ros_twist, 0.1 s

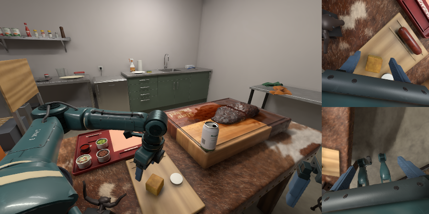R 389 -107 230, 0 0 -100, 0 -100 0, 110. L 351 314 100, -4 23 -97, 99 15 0, 75. Base. Camera 103 56 494, 73 56 -39, 61 -80 0

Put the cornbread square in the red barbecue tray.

right_twist: {linear: {x: 0.000, y: 0.000, z: 0.000}, angular: {x: 0.00, y: 0.00, z: 0.00}}
right_gripper: {position: 0.110}
left_twist: {linear: {x: 0.028, y: -0.077, z: 0.001}, angular: {x: 0.07, y: -0.03, z: -0.08}}
left_gripper: {position: 0.075}
cmd_vel: {linear: {x: 0.000, y: 0.000}, angular: {z: 0.00}}
